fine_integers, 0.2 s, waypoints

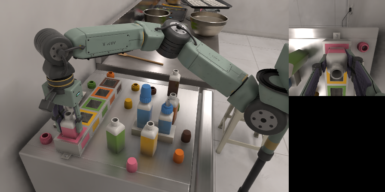R 780 180 84, 0 0 -100, 100 1 0, 41. Base. Camera 466 581 538, 19 -79 -58, -96 -26 5
78026,17969,8431,-22067,-22348,61,4111,0,0,0

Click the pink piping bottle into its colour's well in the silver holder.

78018,17968,7327,-22066,-22345,69,3010,-6,11,0
